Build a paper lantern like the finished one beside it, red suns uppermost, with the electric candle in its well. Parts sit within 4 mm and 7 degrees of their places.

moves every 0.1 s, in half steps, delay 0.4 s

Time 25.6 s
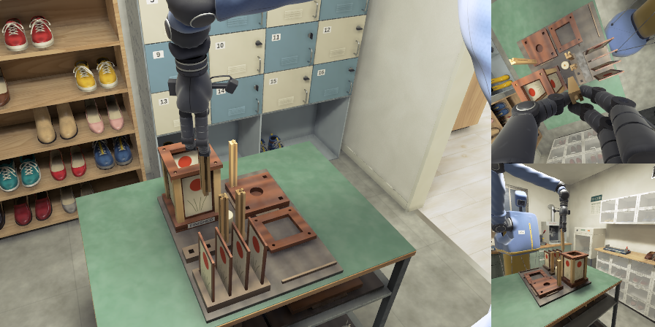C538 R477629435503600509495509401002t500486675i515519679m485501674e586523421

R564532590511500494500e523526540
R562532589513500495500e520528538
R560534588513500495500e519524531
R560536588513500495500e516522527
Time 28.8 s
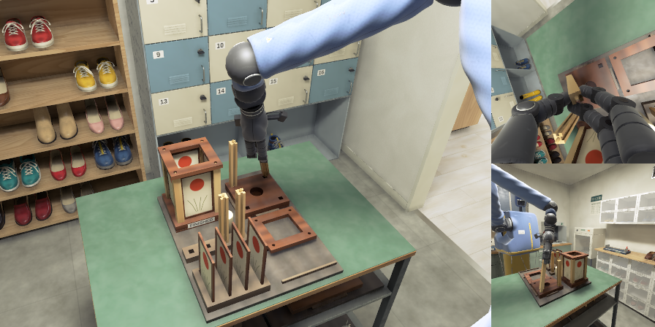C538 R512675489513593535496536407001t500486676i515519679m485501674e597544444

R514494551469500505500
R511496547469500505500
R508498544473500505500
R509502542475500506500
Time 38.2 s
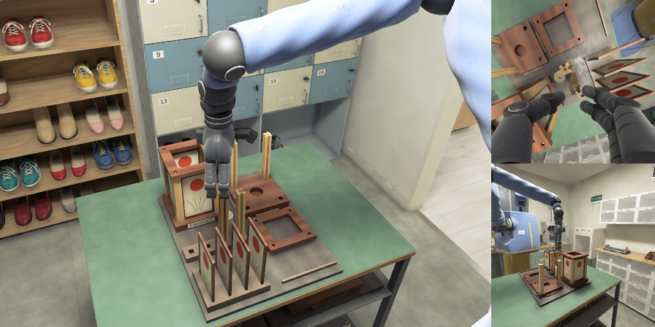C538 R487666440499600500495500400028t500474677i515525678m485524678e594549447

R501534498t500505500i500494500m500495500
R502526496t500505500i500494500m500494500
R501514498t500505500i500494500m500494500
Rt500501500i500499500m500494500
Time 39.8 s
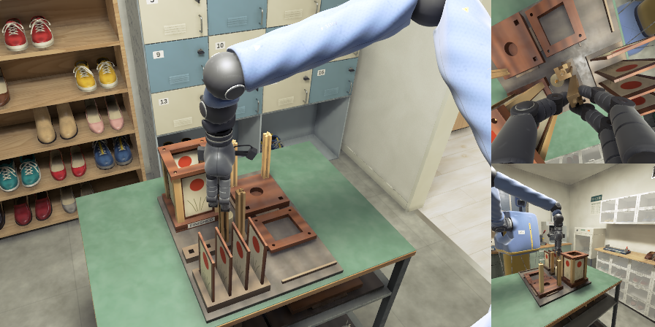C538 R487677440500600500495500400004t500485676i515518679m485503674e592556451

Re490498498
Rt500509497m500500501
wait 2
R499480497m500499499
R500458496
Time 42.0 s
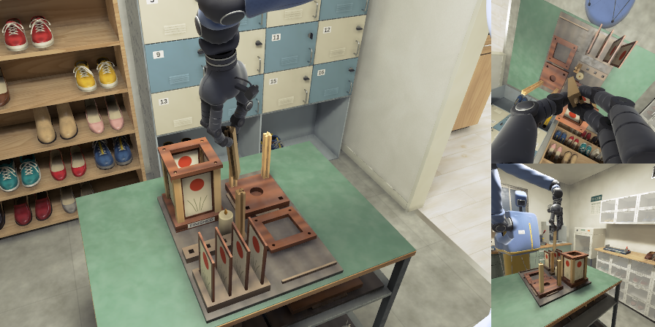C538 R494631445507598518427517434003t500485676i515518679m485502675e596520422

R569570550519552511500e522540543
R567572549519548511500e520544542
R554574541516534508500e510546540
R538574527509520504500e499546539
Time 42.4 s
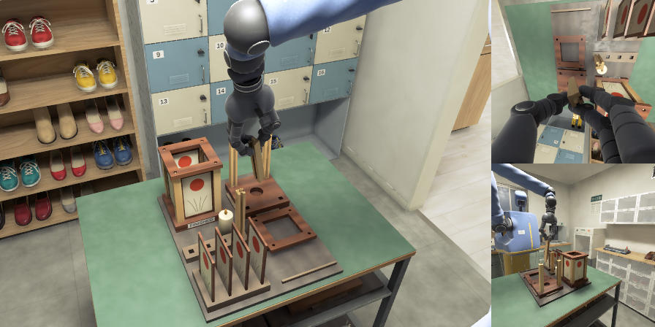C538 R509647457511596527406519472003t500485676i515518679m485502674e603526430

R521560512505510503500e490538531
R508542502e484528521
R499520497e486518511
R498504495500500500500t500507497i500485494m500502501
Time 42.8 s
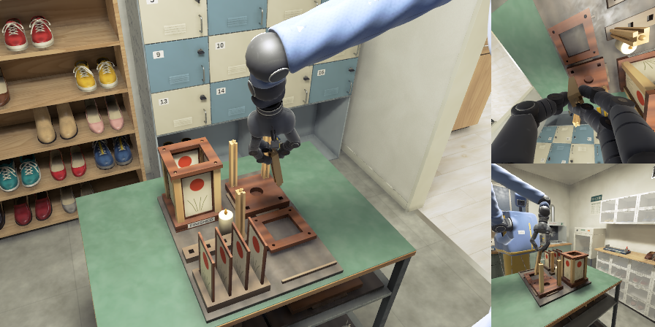C538 R522663468513593535401513503002t500485676i515518679m485501674e609535439

hold
hold
R497506496500502500500t500508497m500500499
R494514495500504500500
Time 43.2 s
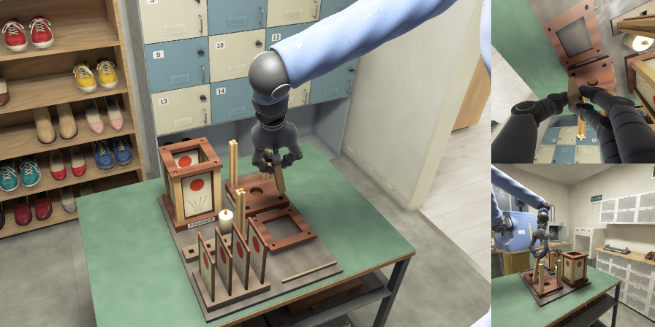C538 R524672469514592536401512507003t500485676i515518679m485501674e608540443

R493512492500504500500
R496504489
R500502487
R502502486
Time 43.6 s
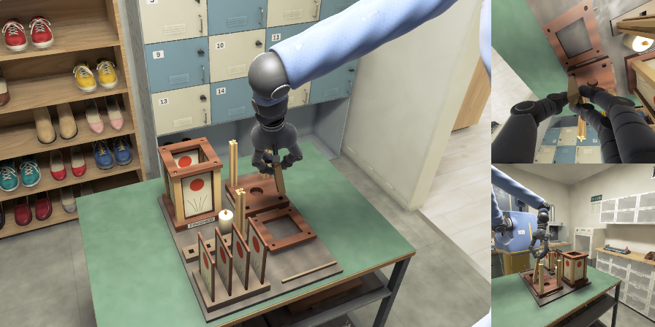C538 R524673469514593535401512508004t500484676i515518679m485503675e608540443

R501502487
R500500487
R495500491497500501500
R494498499495500502500
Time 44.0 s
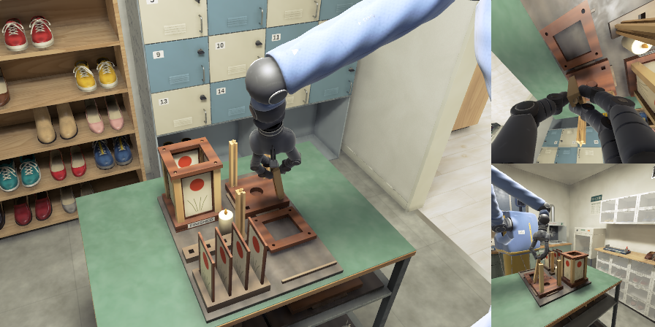C538 R523675467514593535401512509004t500484676i515518679m485503674e606541444

R502496514488500507500
R512492526480500510500e564522523
R522492539475500515500t500509497i500485494m500499501e582530527
R526492543473500516500
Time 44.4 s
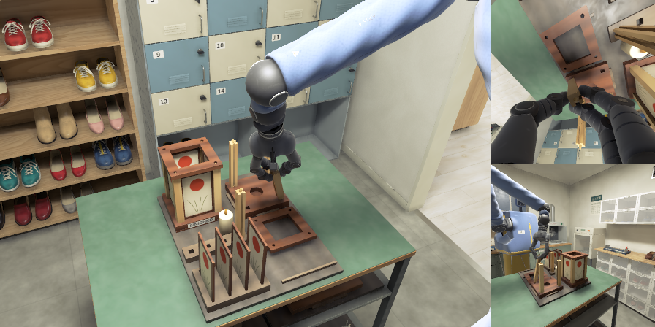C538 R523675466514593534401512509004t500484676i515518679m485503674e606542444

R526496543473500516500
R522500541475500515500e570562535
R519504535479500512500e559574539
R519508531481500511500e544562529
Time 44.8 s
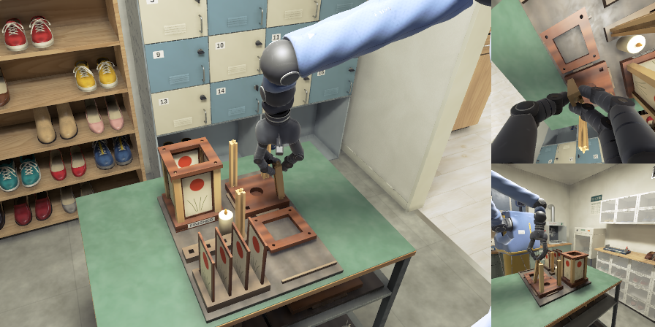C538 R525674472506598520400505508004t500484676i515518679m485503675e618545448

R509508518488496507500
R501506503496494503500
hold
R500500496
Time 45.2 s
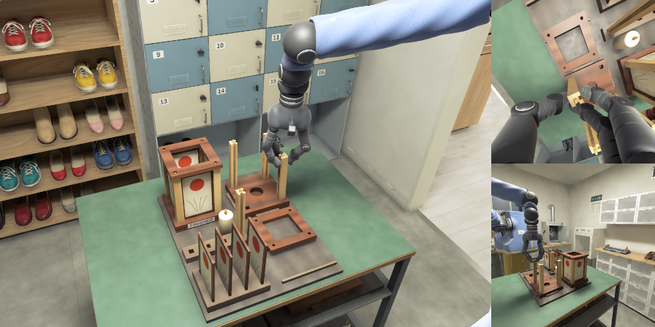C538 R530675481497600501400497508004t500484676i515518679m485503675e635557455

Rt500511495i500483493m500497498
Rt500512495i500482493
Rt500509497i500486495
Rt500503499i500495498m500500501
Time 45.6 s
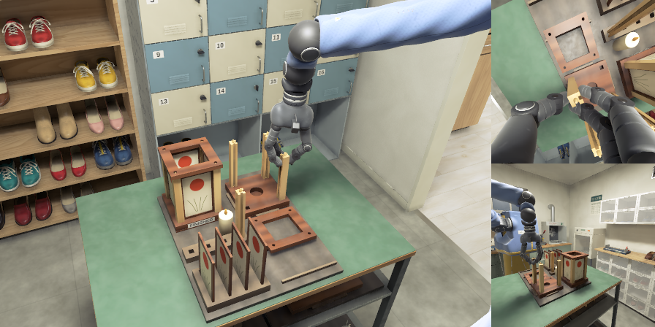C538 R531676483495600498400495505004t500484676i515518679m485503675e639561456

R499500497500498500500t500499500i500501500m500502501
Rt500497500i500502500m500503501
Rt500496500i500503500m500505500
Rt500496500i500504500m500505500
Rt500492500i500507499m500517501
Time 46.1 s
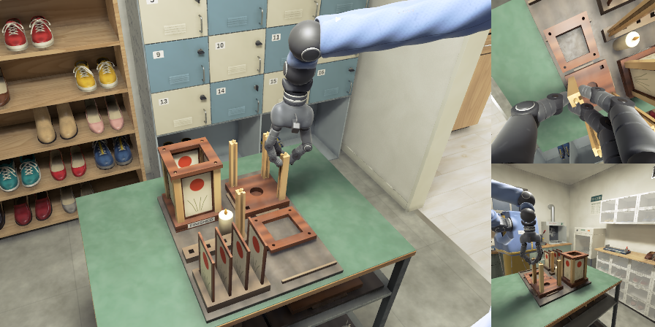C538 R531676483495600498400495505003t500484676i515518679m485502675e639561456

Rt500494500i500503499m500516502
Rm500514502
R500494496i500499500
R500476496
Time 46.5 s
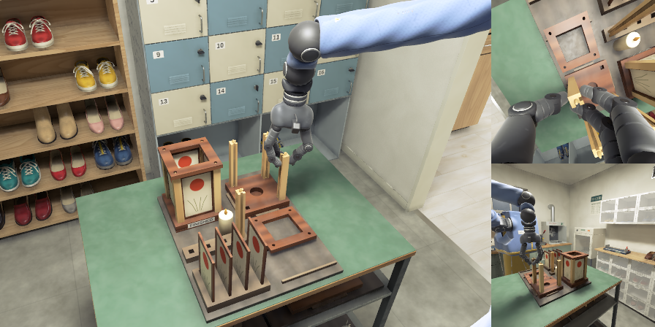C538 R531677483495600497400495504011t500480676i515522679m485506675e639561457

R499458497m500502501
R495442491
R487436481e480468486
R467446458501502498500
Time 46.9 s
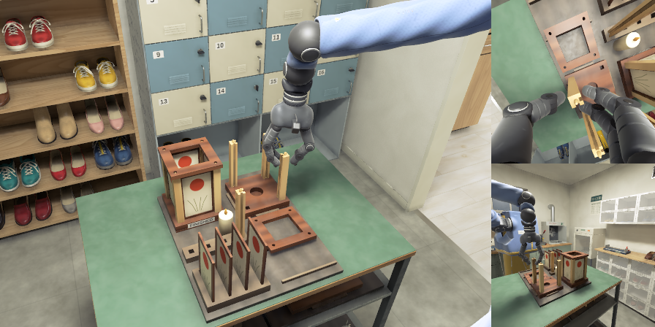C538 R531676483495600498400495504027t500474676i515525678m485522677e639561457

R445466434502502496500
R432484419503500495500e425482496
R426494412503500495500e417484494
R426500408e414490495
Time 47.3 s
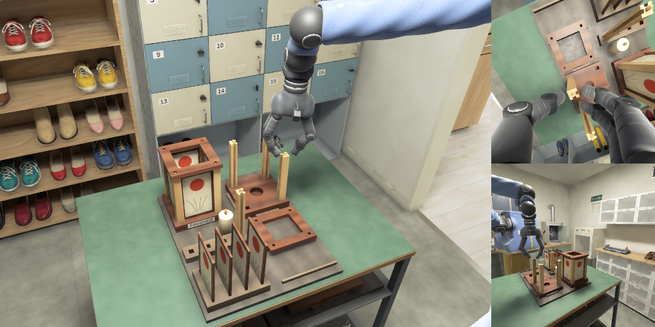C538 R530665481494600498400494504028t500474676i515524678m485524678e639556454

R428502409501502498500e415494493
R433504418501502498500e418498495
R442508431499500497500e427504496
R462514454e450510503
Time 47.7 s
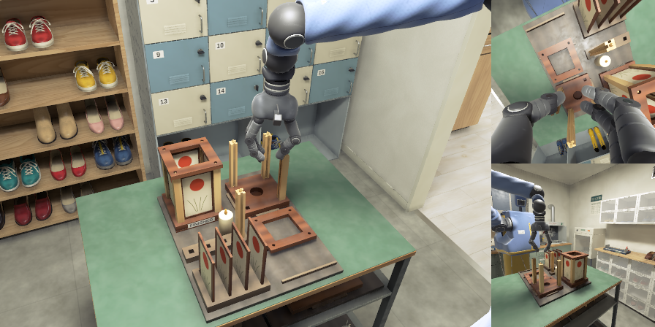C538 R516661466497600500400498505028t500474676i515524678m485524678e626550451

R483520474e472516507
R496514489
hold
hold
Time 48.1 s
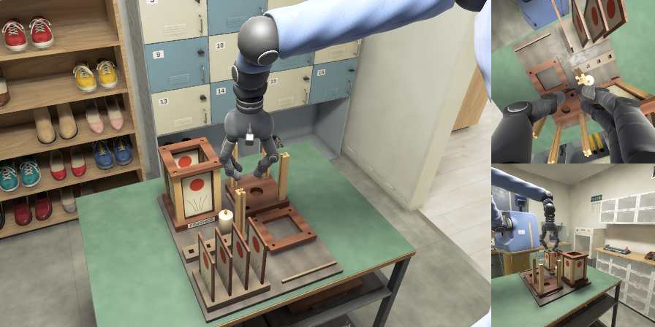C538 R502662448500600501400500506028t500474676i515524678m485524678e610548449

hold
R499514497500502500500
R499532497t500504500i500496500m500496500
R499544497i500495500m500495500
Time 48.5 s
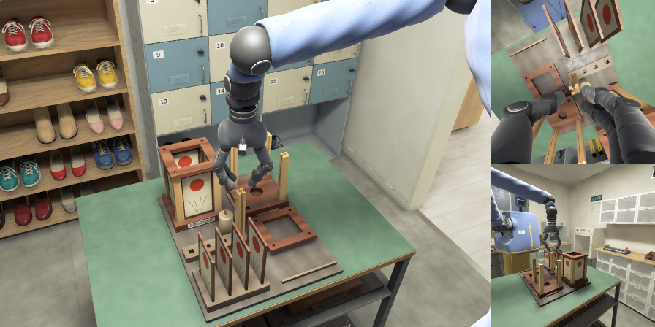C538 R500666445500600500400500506028t500474676i515524678m485524678e607549450

R499542497t500504500i500495500m500495500
R500532496t500504500i500495500m500495500
R499520497t500504500i500495500m500495500e489512506
Rt500504500i500495500m500495500
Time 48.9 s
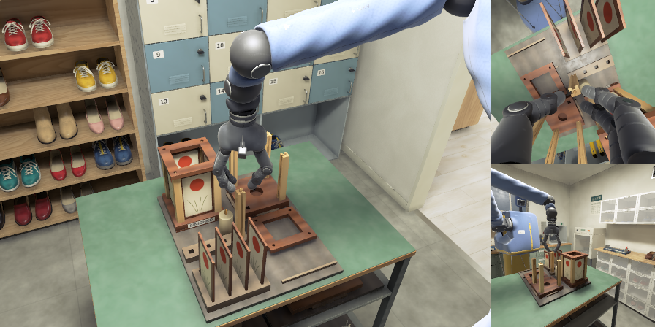C538 R500669445500600500400500506026t500475676i515524678m485523678e607552451

R500502496t500499500i500500499m500495500
Rm500494500
Rm500494500
Rm500494500
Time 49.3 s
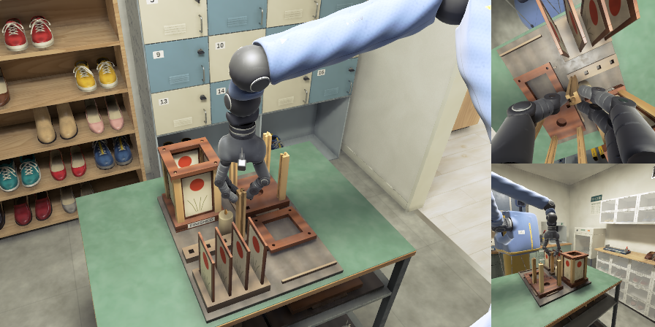C538 R500677445500600500400500507015t500480676i515518678m485517678e605556453

Rt500503499i500498500m500498499
Rt500510497i500493498m500495497
Rt500515494i500489496m500492495
Rt500514495i500488496m500492496
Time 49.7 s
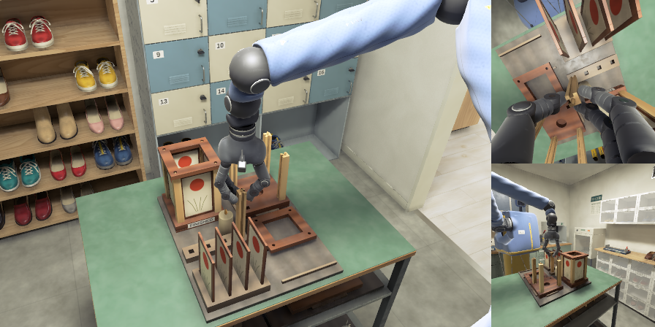C538 R500677445500600500400500507013t500479677i515518678m485511678e605556453

Ri500487495m500494497
R499494497i500486495m500497499
R499478497i500484495
R499460497
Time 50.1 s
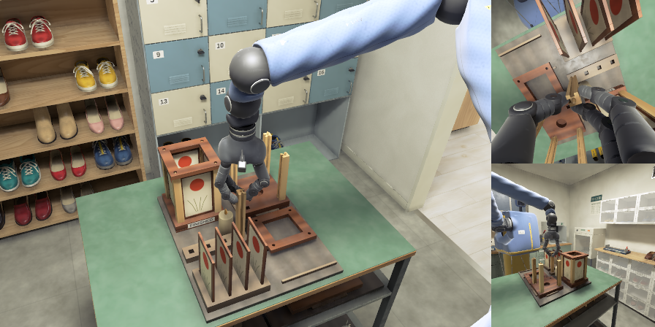C538 R500677445500600500400500507005t500483675i515518678m485505676e605556453

R501460498503490499500
R500470500506478496500
R497482501509470495500e475478482
R496490503508468497500e476482484
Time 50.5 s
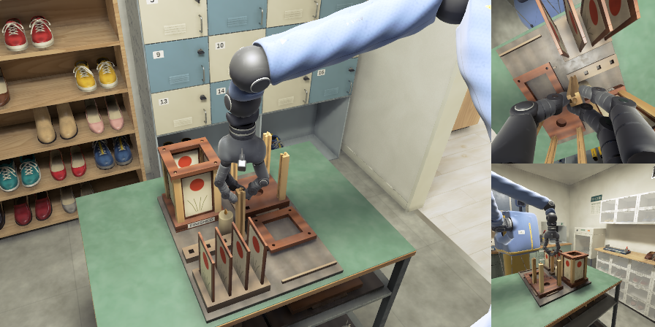C538 R500675445500600500400500506002t500485675i515518678m485500674e605555453

R498492504507468494500t500512495i500483493m500498499e478482485
R500494504507466494500e474484485
R497496505508460493500
R499494506509456491500
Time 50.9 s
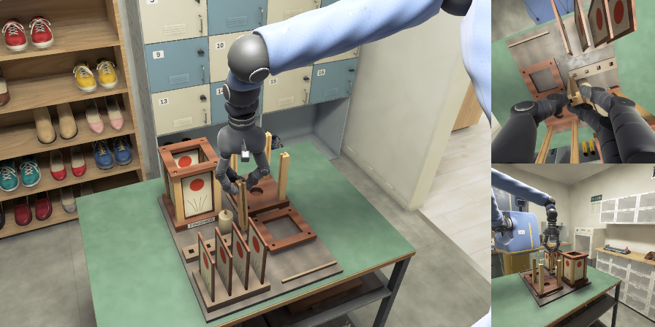C538 R500669446501600503400501493002t500485675i515518679m485500674e604550450

R497494507510450489500
R498496508510444487500e462476473
R499498513511440485500e459474470
R497496512511436481500e455476468
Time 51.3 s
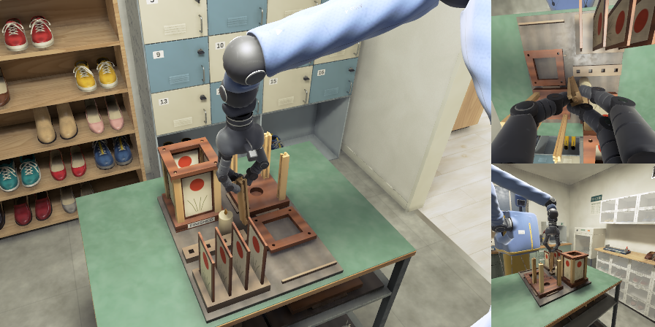C538 R500668448503600509406506467002t500485675i515518678m485500674e601545446

R497498512510436478500e453480469
R497500512509440480500t500511496m500498500e455482470
R498500510508446482500e459484474
R501502507507454481500e464490479
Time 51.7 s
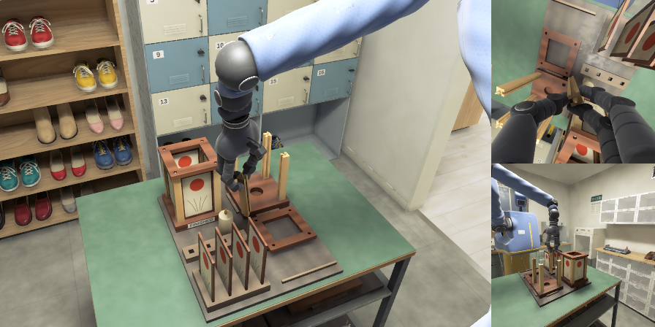C538 R500668451507598519428518433002t500485675i515518678m485500674e595539440

R499502506506462483500
R499504506504470486500
R500512504502478490500
R501518503503488495500
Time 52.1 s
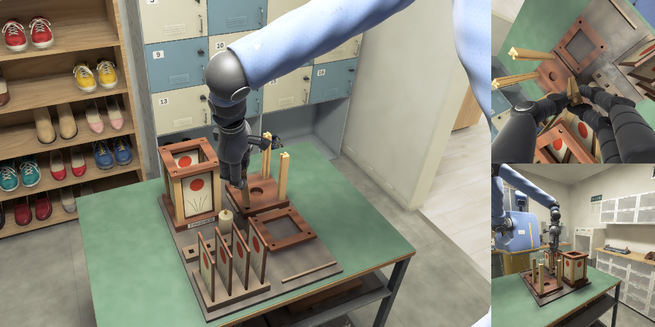C538 R499668454511595529468531411002t500485676i515518678m485499674e587534433

R500514500501494498500
hold
hold
Ri500482492
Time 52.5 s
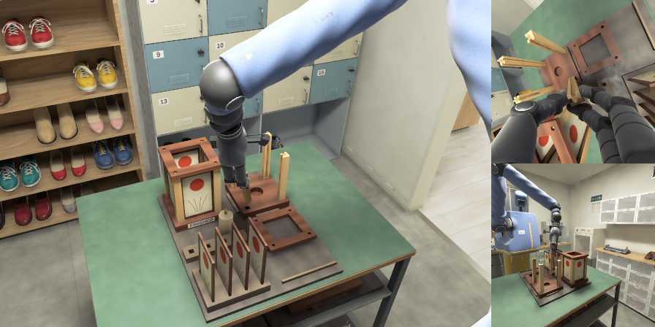C538 R499670456513593535494536407001t500485676i515518678m485499674e582533430

hold
R504506497500498500500
R506512496500496500500
R503510495
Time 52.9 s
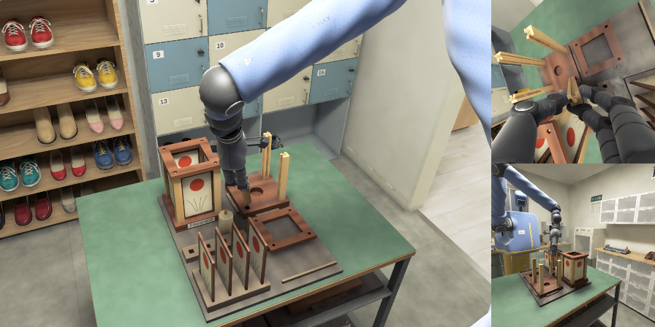C538 R499672456513593535496536407001t500485676i515518678m485499674e581534430

R497506492
R493502490
R493502490e480504495
R492502489e480504495
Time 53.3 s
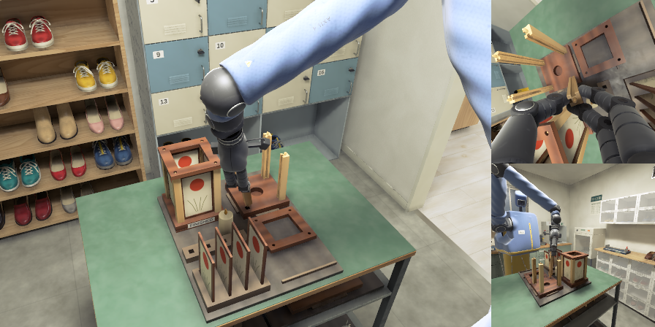C538 R499673456512593535498536407001t500485676i515518678m485499674e582534431

R493500490e484508501
R500500491
R506500496495500502500
R511496510485500504500e541532544
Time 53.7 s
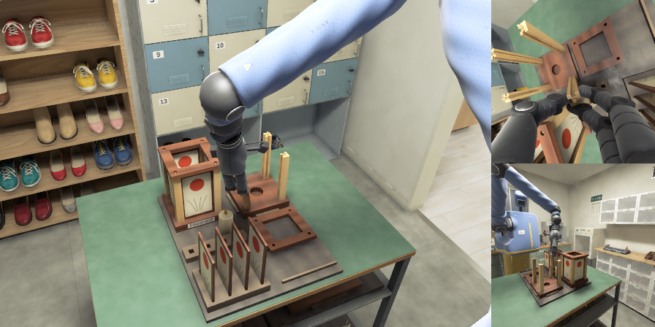C538 R498675455512593535498536407001t500485676i515518678m485499674e580534431

R513490528478498505500e564550566
R515490543472498507500e570550564
R514494546472500509500
R513494544472500507500
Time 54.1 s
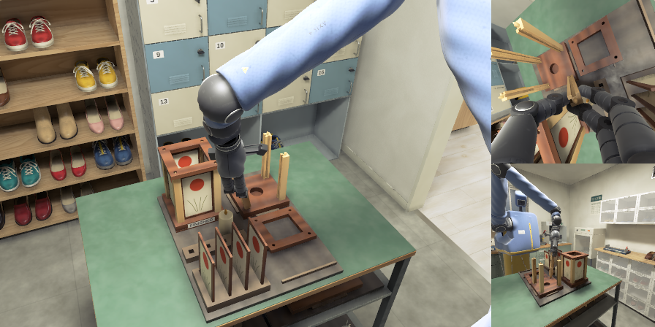C538 R498675454512593534498535406001t500485676i515518678m485499674e580535431

R512498541475500506500e540554546
R511502538477500507500t500510496e535568552
R510506536480500506500e523556540
R506508520488498503500e503532521
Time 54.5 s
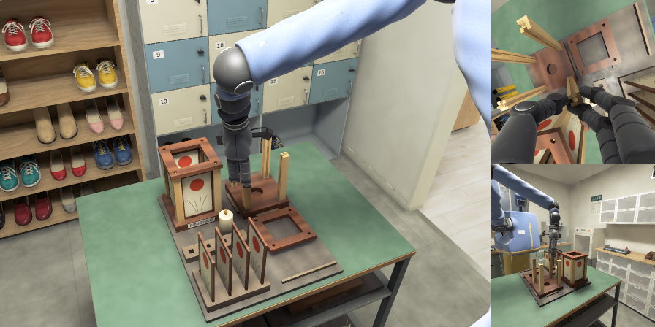C538 R500674461507598516498517401001t500485676i515518678m485499674e595543443

R501508503496496500500
R498500495500496500500
R498498495
hold
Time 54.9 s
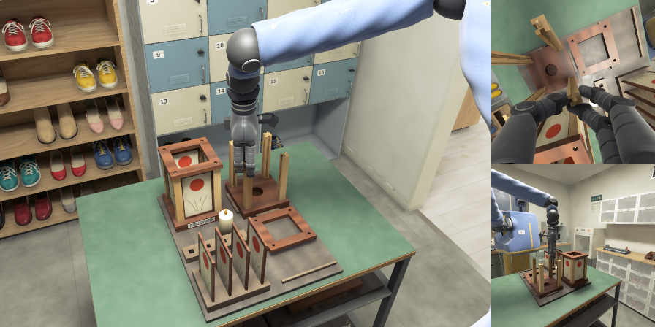C538 R503675470503600499497499400001t500485676i515518678m485499674e605553452

hold
Rt500507497i500486494
R500498496501498498500t500502499i500495498m500500499
Rt500499500i500501500m500501500
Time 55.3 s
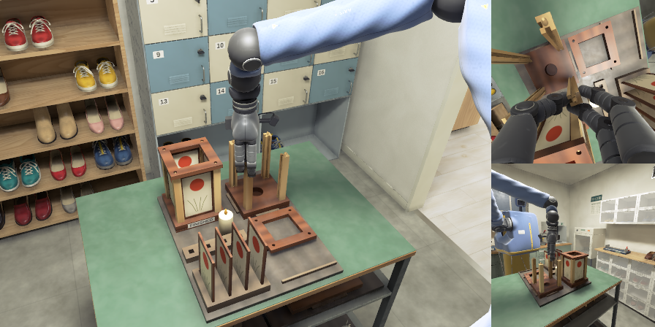C538 R503676471503600497500497400001t500485676i515518678m485499674e605554453

Rt500498500i500502500m500503500
R501498498t500497500i500503500m500504501
Rt500496500i500504500m500505501
Rt500491500i500508500m500519503
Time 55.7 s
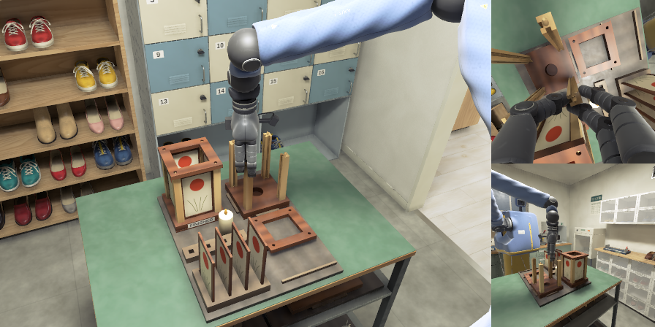C538 R503676471503600497501497400003t500484676i515518678m485499674e604554453

Rt500494501i500505500m500519503
Ri500501500m500516503
R499494497i500498500m500509501
R499480497
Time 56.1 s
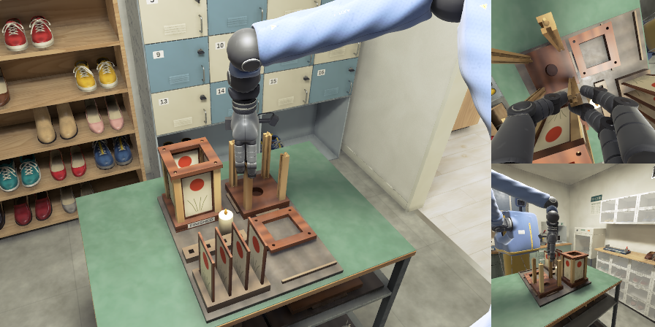C538 R503676471504600497501497400011t500480676i515522678m485504675e604554452

R500460496t500497500i500503500m500506501
R499436493502504501500t500488500i500512500m500513501
R496424489502510501500t500486500i500514500m500514501
R488434479502522501500m500511500
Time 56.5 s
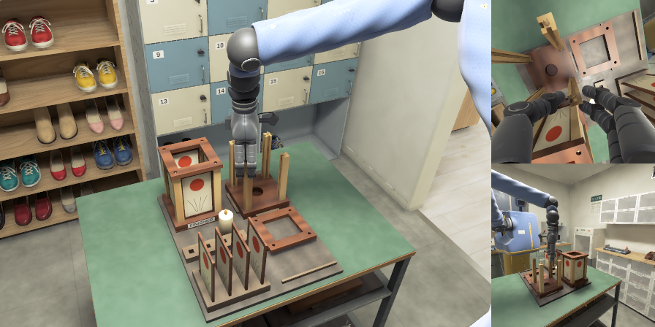C538 R503675471504600497501497400027t500474677i515525678m485522678e604554452

R479458466500532500500e478490490
R469490452501540498500
R464514445503546499500
R464538445504552502500
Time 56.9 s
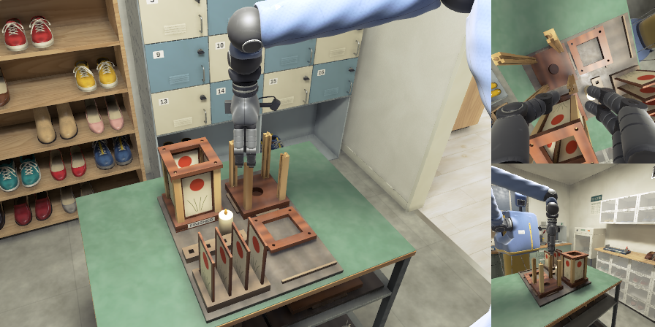C538 R502662470502600498495498400050t500463677i515536678m485535679e606549449

R469552452504554502500
R476568462502556501500e467552524
R480580468501558503500e469560528
R487586476503554504500e477566531
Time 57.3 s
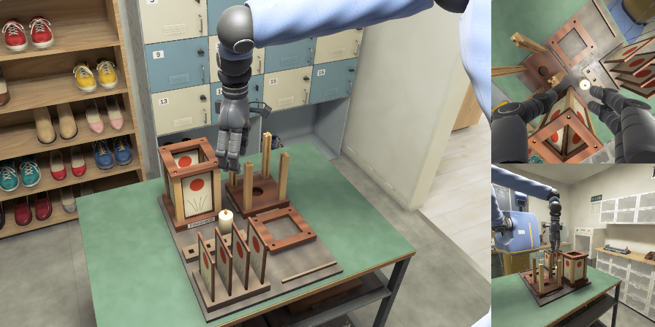C538 R496661460502600499464499407056t500460677i515539678m485538678e603549449

R494584484501546503500e481568531
R497566492501528503500e485552522
R499544497502512501500
R500520496
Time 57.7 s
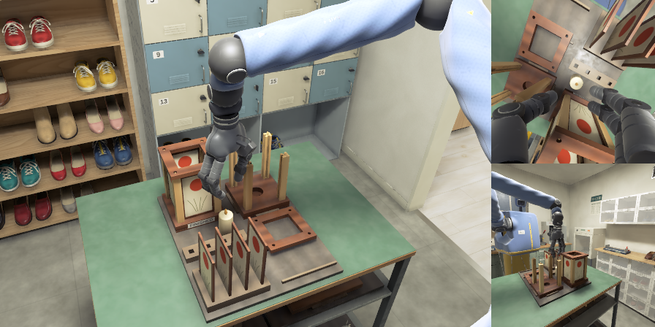C538 R491677453501600500429500430056t500460677i515539678m485538678e597559454

R500506496
hold
hold
R501516498
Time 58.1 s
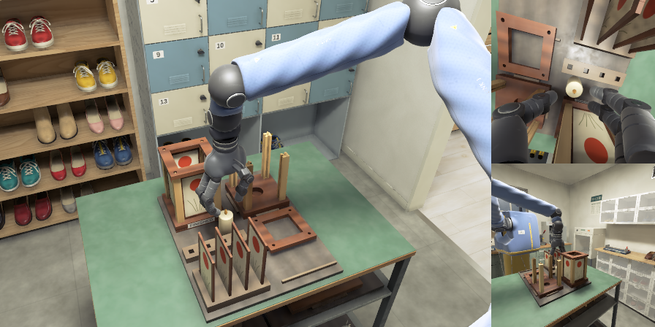C538 R490690452500600501417500444056t500460677i515539678m485538678e595568458

R500532496
R500536496
R499530497
R499528497
